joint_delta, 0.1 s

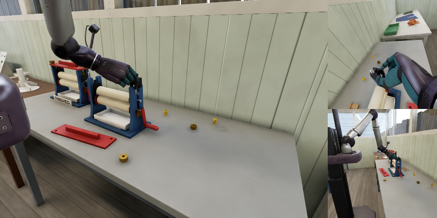R joints -20 47 13 115 80 -64 41, 550 83 234, 78 2 -63, 3 -100 0, 13, tips 16 28 124, 15 66 125, 7 45 63, -10 43 56, -22 42 51. Torso joints 828. Base. Camera 54 -357 397, 79 47 -40, 52 -85 2

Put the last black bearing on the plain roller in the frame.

R495544492485479496533487t502519495i503481494m500500500r500500500l500500500 B500500500
